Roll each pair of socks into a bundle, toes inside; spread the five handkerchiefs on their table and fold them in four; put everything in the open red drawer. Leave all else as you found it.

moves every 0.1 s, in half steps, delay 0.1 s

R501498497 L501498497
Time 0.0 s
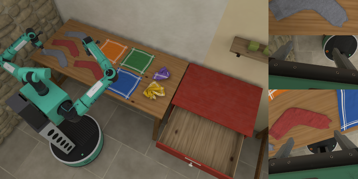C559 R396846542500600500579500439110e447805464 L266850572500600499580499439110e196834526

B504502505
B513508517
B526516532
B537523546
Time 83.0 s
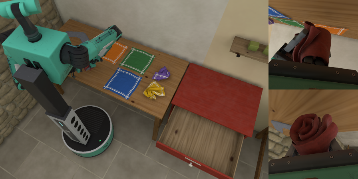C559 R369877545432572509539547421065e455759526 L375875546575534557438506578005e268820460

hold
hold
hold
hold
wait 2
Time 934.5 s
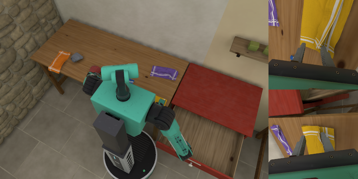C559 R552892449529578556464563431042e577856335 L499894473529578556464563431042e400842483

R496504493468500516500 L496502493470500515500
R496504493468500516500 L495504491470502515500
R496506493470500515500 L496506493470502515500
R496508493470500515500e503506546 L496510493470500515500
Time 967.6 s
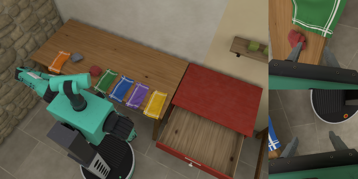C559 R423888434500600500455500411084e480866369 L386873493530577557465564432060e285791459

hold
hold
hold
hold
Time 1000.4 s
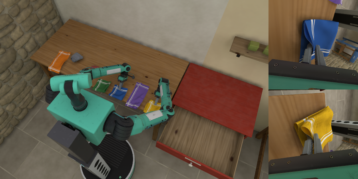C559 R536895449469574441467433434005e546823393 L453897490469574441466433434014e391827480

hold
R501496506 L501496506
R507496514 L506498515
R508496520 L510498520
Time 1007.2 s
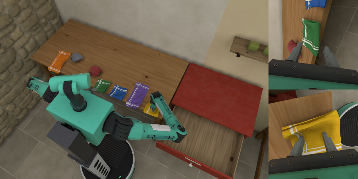C559 R534899441500600501454501411050e563819356 L399887476537557573474582449059e296818455

R494502485
R493502486
R494504488
hold
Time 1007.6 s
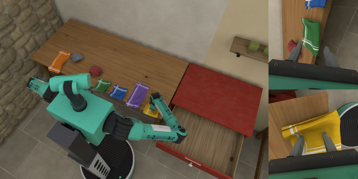C559 R533899439500600501454501411050e563819354 L399887476537557573474582449059e296818455

hold
hold
R499474494
R499448494
R499442498
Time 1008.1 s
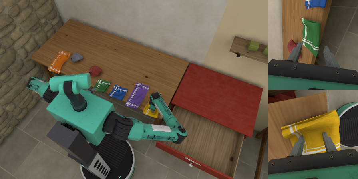C559 R532898439500600500454500411050e563818353 L399887476537557573474582449059e296818455

R497454499502500499500e512480501
R489468501509500495500
R478482500518500491503
R459488499521500489500
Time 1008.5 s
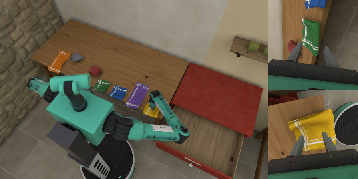C559 R532887438502600503454504411050e566814352 L399887476537557573474582449059e296818455

R445490497523500488500
R433490496523500488500
R427492497521500489500
R427492497521500489500
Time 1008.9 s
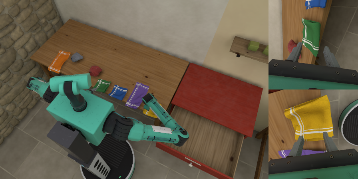C559 R520885438510597520456522413053e564817349 L399887476537557573474582449059e296818455

R430494495523500488503e465554493
R435496495525500487500e450570481
R437498496525500487500e440578475
R437502496525500487500e431580470
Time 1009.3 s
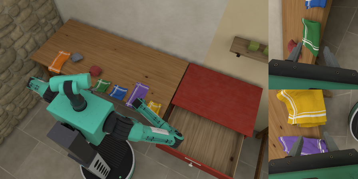C559 R505884438519591536458541419056e556829348 L399887476537557573474582449059e296818455

R435504495525500487500e423580468
R434504493525500487500e416574462
R436504494525500487503e413566457
R444506495525500487500e417554457
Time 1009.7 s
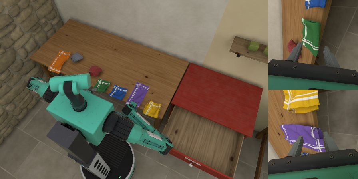C559 R493885437526583550462556427056e540846341 L399887476537557573474582449059e296818455

R454508499525500487500e427542459
R469510500525500487500e439530455
R479510499525500487500e448520455
R491514500523500488500e462512461
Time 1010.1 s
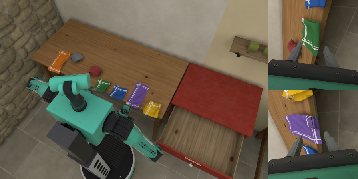C559 R481887437534567566469574440059e524856331 L399887476537557573474582449059e296818455

R500516500520500490500e473506469
R504520503516500492500e471504470
R503526505516500492500e464506469
R504532507518500491500e459508469
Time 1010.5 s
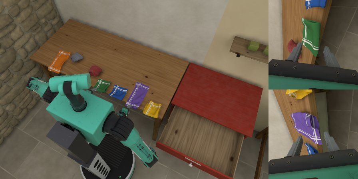C559 R480891437539554575475584452059e516858323 L399887476537557573474582449059e296818455

R507534510518500491500e453510470
R508534516517500494500e425514462
R508534516517500494500e382516450
R505524506e407508462
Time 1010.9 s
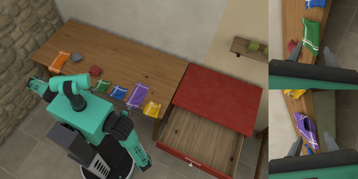C559 R481898440541542581481591463059e504860316 L399887476537557573474582449059e296818455

Re463502485
R504498498
R504498498500500500500
R503498501500500500503
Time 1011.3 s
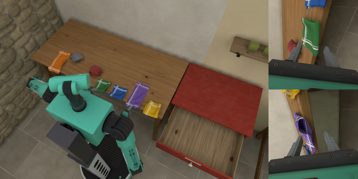C559 R481902441542538583483593467059e492861311 L399887476537557573474582449059e296818455

R505496509e483504502
R510494520500500500505e466506504
R512496523e461506507
R513496525e460506509
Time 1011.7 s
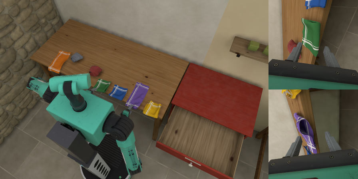C559 R483901444542538582483593466064e489862312 L399887476537557573474582449059e296818455

R514496522e461508511
R513494520502500499492e463506510
R508488512e469502505
R504484503500500500490e477500498
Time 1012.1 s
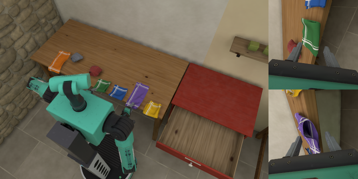C559 R485900449542537583483593467060e480863314 L399887476537557573474582449059e296818455

R501486497
R499490494500500500494
R498492492
R499492494500500500495
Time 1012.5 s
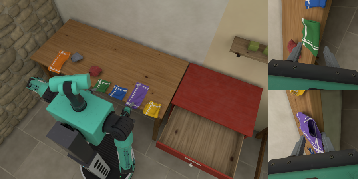C559 R486898450542538583483593466044e477863313 L399887476537557573474582449059e296818455

R498492496
R498492496500500500495
R500494496
R500494496500500500496
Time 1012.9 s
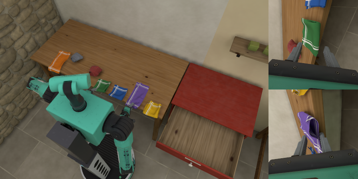C559 R485896449542538582483593466034e477863312 L399887476537557573474582449059e296818455

R501496497
R503500501503500501496
hold
R503500501500500500491
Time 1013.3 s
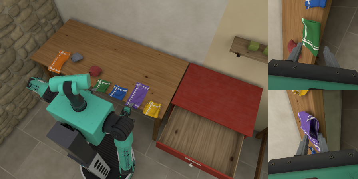C559 R485896449542537583483593467026e477863312 L399887476537557573474582449059e296818455

R502504499e490500503
R499506498500500500492e479498499
R497508495
R499508494500500500495
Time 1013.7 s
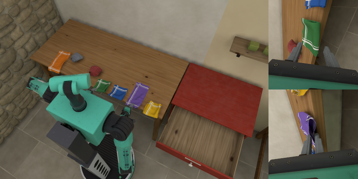C559 R485897449542537583483593467008e475863312 L399887476537557573474582449059e296818455

R500508496
R500506496
hold
hold
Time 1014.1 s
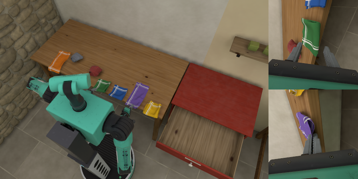C559 R485899449542537583483593467002e474863312 L399887476537557573474582449059e296818455

hold
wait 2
Re520502503
Re555504510
Re580504515
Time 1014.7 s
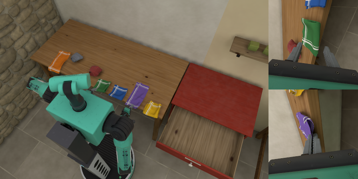C559 R485899449542537583483593467002e475863312 L399887476537557573474582449059e296818455

Re586500523
Re584498529
Re581496531
R497498490498500501500e557494518
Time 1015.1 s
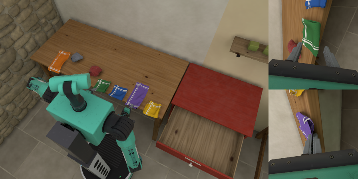C559 R485899449542537583483593467002e493863316 L399887476537557573474582449059e296818455

R493490481496500502500e524494499
R489484474495500503500
R485482472495500503500
R483482466489500505500
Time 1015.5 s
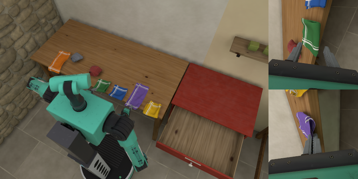C559 R484897446542539582482592465002e500862317 L399887476537557573474582449059e296818455

R482486460480500510500
R477488451475500513500e501492479
R472486445473500514500e501492479
R472486445473500514500e497492481
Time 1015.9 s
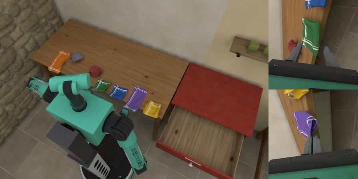C559 R480894439540550577477587456002e499860312 L399887476537557573474582449059e296818455

R474484448473500514500e494496485
R478482457473500514500e492500493
R485480467473500514500e491506505
R494476485473502514500e491514527
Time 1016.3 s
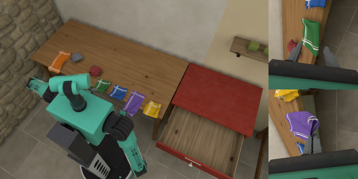C559 R473891426532570563468571437002e498859309 L399887476537557573474582449059e296818455

R504468503472502515500
R512462519468500516500
R515456530468500516500
R519458537470500515500e489524607
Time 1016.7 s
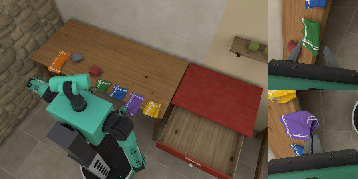C559 R473885425525584548462555426002e496863319 L399887476537557573474582449059e296818455

R521464536470500515500e492518612
R519472533470500515500e493512605
R513480529471500517500e557492608
R512484528472498516500e651454616
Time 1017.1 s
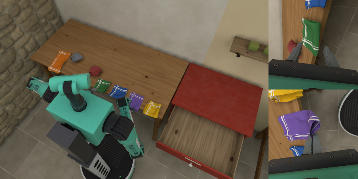C559 R477877434514595527457531415002e493867342 L399887476537557573474582449059e296818455

R521488523472500512500e671430610
R524492521471502513500e621432591
R520494526470502515500e576444578
R517496529471500517500e551452568
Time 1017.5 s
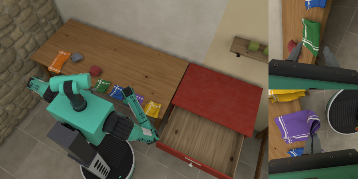C559 R481874440504600506455507411002e522856365 L399887476537557573474582449059e296818455

R518502536472500516500e532460562
R521510541473500514500e522462561
R525516544473500514500e522458561
R525524545474500515500e523452562
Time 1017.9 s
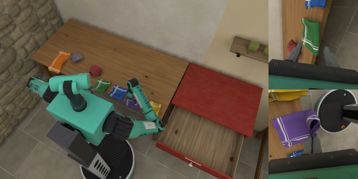C559 R485874449491598481456479413002e531846379 L399887476537557573474582449059e296818455

R526530547474500515500e518450565
R525526539479502511500e510458555
R514512520e504478529
hold
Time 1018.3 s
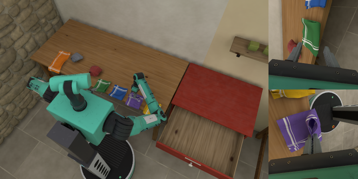C559 R491880459481591463458458419002e534836392 L399887476537557573474582449059e296818455

hold
hold
hold
hold
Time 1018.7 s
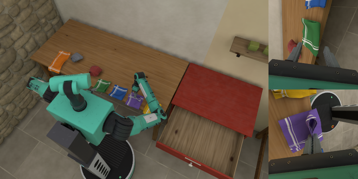C559 R491880460481591463458458419002e534836393 L399887476537557573474582449059e296818455

hold
R501498497
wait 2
R509514518491500505500e499478532
R515528537482500509500e493458560
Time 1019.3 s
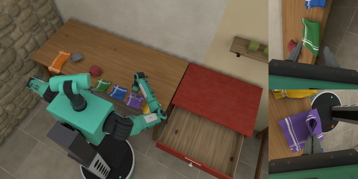C559 R491880460481591463458458419002e534836393 L399887476537557573474582449059e296818455

R516532541480500513500e483458567
R514530531481500512500e476466559
R509526518486500507500e477474548
R505522511491500505500
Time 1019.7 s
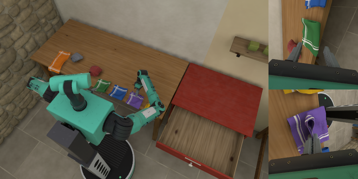C559 R494887468474582450462443427002e531828406 L399887476537557573474582449059e296818455

R502524508491500505500
R501524506491500505500
R499522503491500505500
R500518500493500504500
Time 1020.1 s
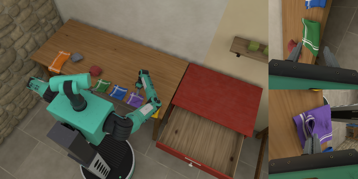C559 R495892470471578444464437431002e525826412 L399887476537557573474582449059e296818455

R499510498496500502500
R501502497
hold
hold
hold
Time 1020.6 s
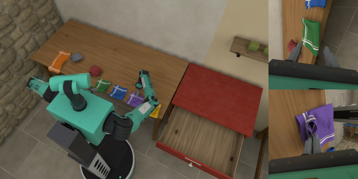C559 R494896471469574441466433434002e521826415 L399887476537557573474582449059e296818455

hold
R500496496
hold
hold
hold
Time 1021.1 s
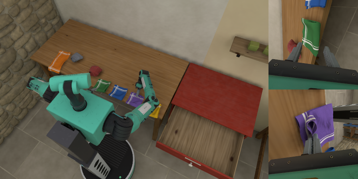C559 R494895471469575441466433434002e522826415 L399887476537557573474582449059e296818455

R501500497
R502502499500500500505
R501500497
R498494496500500500505
hold
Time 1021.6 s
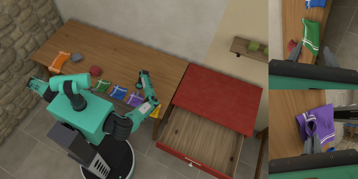C559 R494896471469574441466433434009e521826415 L399887476537557573474582449059e296818455

R500494496500500500505
R500494496
R500494496
R505496504
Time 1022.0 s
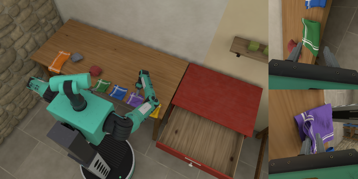C559 R494895471469574441466433434014e522826414 L399887476537557573474582449059e296818455

R510498515
R512498519
R511498517
R512498519
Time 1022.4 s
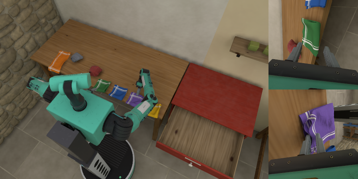C559 R496895474469574440466433434014e519825417 L399887476537557573474582449059e296818455

R510498520
R512500519
R511496517502500499508
R505484504507498496500
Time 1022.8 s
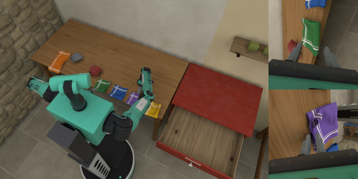C559 R498895479469574440466433434014e513821423 L399887476537557573474582449059e296818455

R497472490514498493500
R497464481518500491516
R494456480522500491500e573502449
R492456484522500491500e561496457
